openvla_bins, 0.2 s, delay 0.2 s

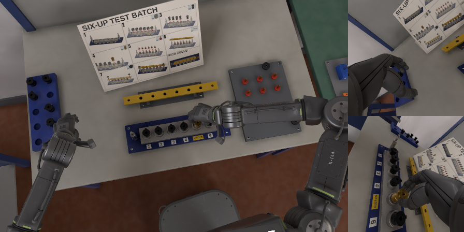R 87 21 1122, -1 27 96, -92 -39 10, 19, tips 12 23 104, 20 55 106, 6 54 106, -9 36 47, -18 35 43. L -318 47 1009, 0 25 97, 30 92 -24, 52, tips 12 -7 104, 20 -72 105, 5 -72 105, -8 -34 55, -18 -33 50. Base. Camera 1170, 0 -25 -97

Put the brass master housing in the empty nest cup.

128 129 133 128 128 128 14 129 131 127 128 126 127 127 126 127 128 128 128 128 128 128 128 128 128 128 128 128 166 128 128 128 128 128 128 128 128 128 128 128 128 128 128 128 128 128 128
